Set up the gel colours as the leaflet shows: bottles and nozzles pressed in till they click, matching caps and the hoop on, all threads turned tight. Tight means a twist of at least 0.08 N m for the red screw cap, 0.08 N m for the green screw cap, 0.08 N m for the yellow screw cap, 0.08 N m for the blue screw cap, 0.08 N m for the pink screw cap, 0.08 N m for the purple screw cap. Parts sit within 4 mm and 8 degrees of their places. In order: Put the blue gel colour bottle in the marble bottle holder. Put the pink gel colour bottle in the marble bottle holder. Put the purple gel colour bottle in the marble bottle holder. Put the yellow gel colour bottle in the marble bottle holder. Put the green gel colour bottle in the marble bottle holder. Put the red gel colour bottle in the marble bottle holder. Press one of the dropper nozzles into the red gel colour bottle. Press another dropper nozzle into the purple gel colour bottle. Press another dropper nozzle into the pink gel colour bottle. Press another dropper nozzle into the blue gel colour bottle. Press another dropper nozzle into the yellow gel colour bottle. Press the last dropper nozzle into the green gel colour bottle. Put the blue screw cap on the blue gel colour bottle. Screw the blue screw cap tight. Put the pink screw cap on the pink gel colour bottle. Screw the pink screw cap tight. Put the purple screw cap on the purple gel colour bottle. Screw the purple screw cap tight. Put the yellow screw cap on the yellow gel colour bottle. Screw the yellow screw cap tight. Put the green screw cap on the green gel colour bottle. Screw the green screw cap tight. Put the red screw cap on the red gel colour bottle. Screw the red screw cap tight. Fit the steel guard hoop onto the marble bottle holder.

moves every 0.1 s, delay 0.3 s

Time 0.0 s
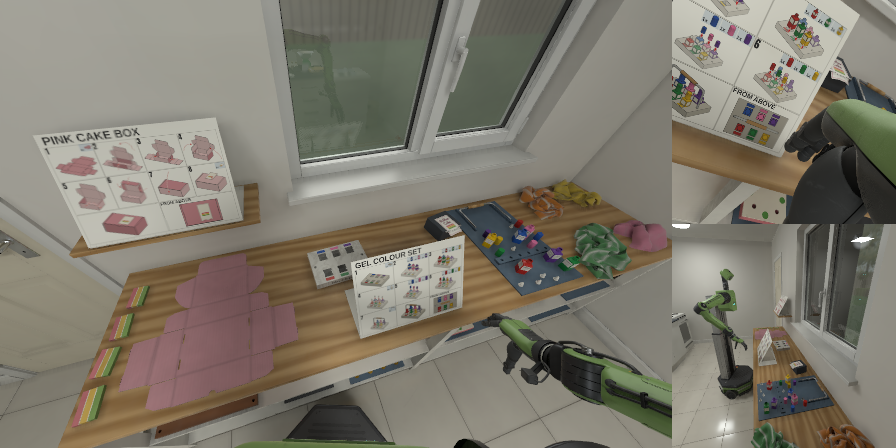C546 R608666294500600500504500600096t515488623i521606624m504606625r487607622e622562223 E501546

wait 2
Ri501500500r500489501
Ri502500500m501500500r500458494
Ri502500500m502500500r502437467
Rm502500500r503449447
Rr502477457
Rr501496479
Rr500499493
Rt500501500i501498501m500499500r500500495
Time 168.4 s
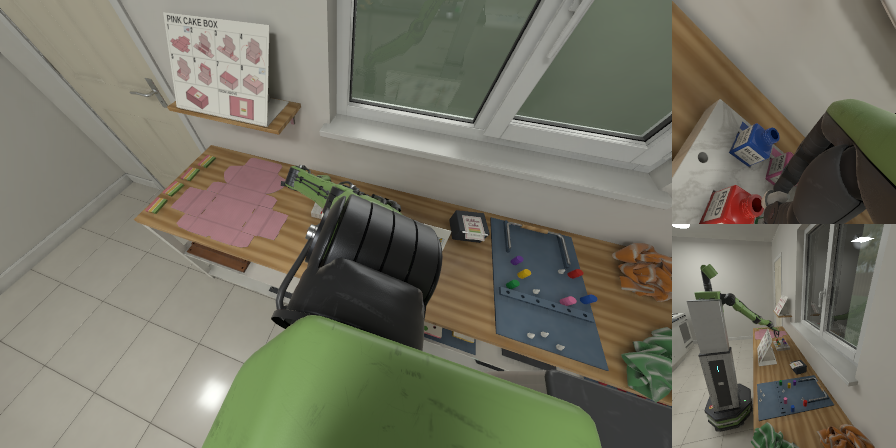C556 R487679408529595491543496590001t515535624i516558626m506545566r490542559e503604335 E428556

Rm500499502r500499501
Ri501496499
hold
hold
R501502500500501501500t500506498i500494498
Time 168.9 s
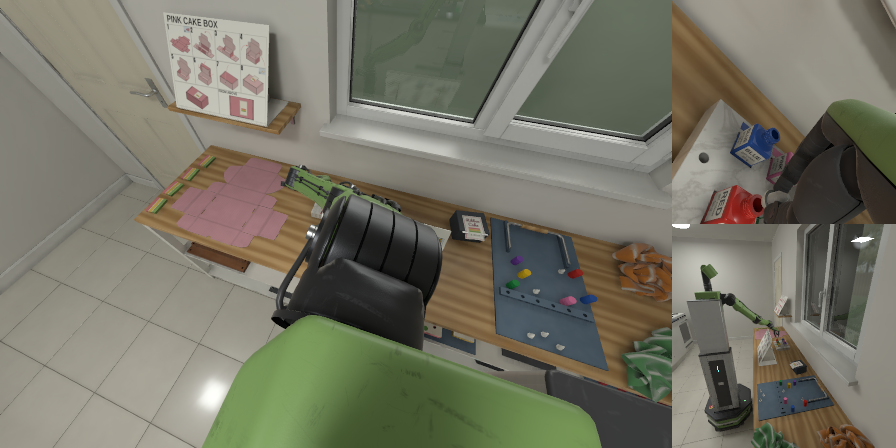C556 R487679408529595491543496590001t516535625i516558625m506544567r490541560e503604335 E428556

R502504500500502501500t501507498m500501499
R501506500i501493498r500501499
R500506499500500501500m500501498
R500506499500499501500
R501505499500498501500
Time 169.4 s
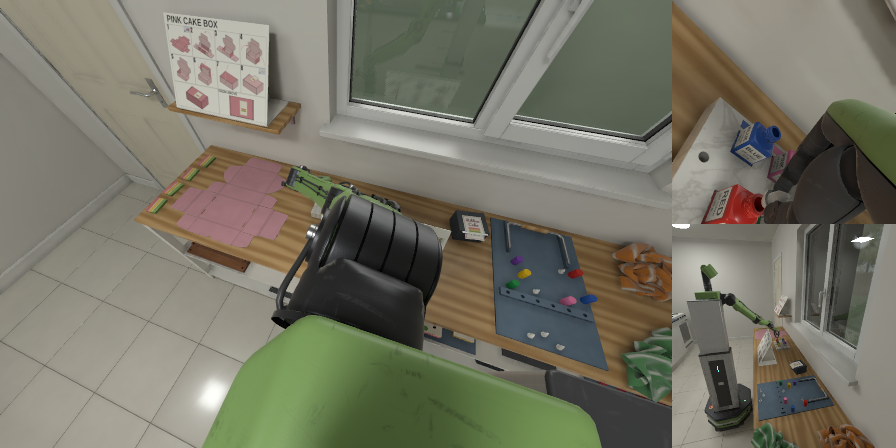C556 R488680409528596490545496589001t516535624i516558626m507544567r490541560e502604335 E428556

R501506498t501508498i501492498r500500499
R501508497499498500500t501509497i501491497m500500499r500500498
R501510497499498500500m500500498
R501512497499498501500t501506498i501492497m500500499r499500500
R501511497t502505499m500499501r500500501
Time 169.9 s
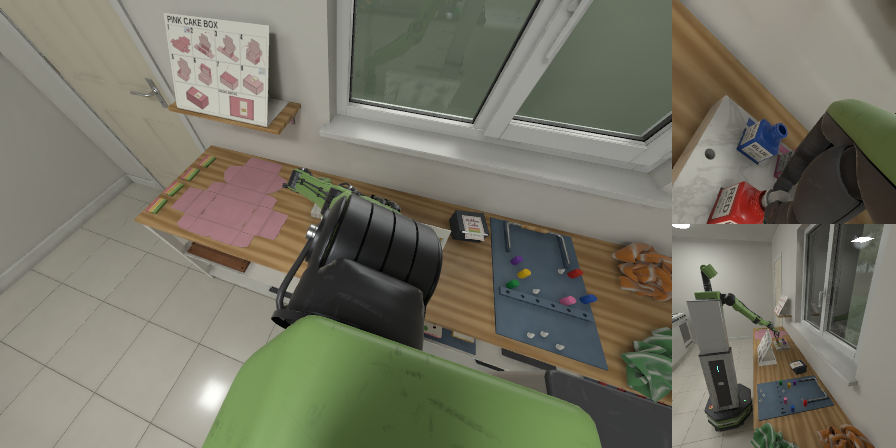C556 R488682409527596491543497590000t515536624i516559626m507545565r490542558e502604335 E428556

Rt502506499i502491498m500499502r500500502
Rm500499503r500499502
hold
R502508497i501490497
R502510495499499500500m500500501r500500501
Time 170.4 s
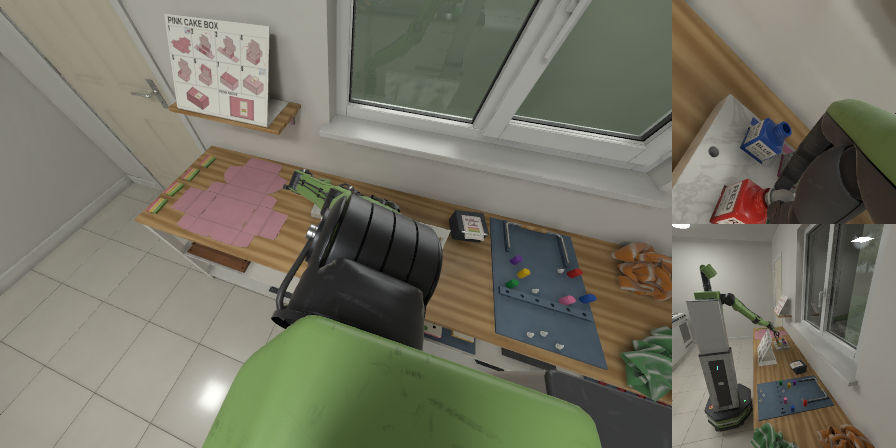C556 R487683409526596491541497591000t514537624i516560626m507544566r490542559e502605335 E428556

R502512495
R502512495498499500500
hold
hold
R502506498499501499500
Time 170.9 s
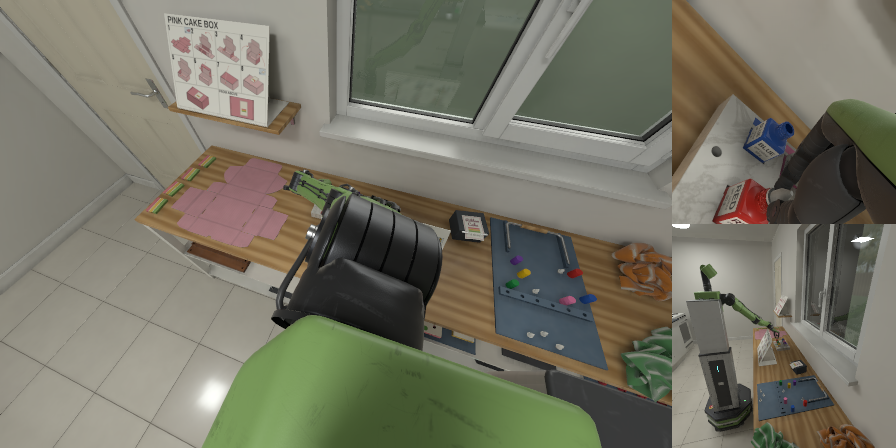C556 R487684409526596492540497591000t514537624i515560626m507544568r490541560e502605335 E428556

R502500499499503499500
R501499501499503499500
R501498501
R501497500
Rt501508497
Rt500510497i502490497
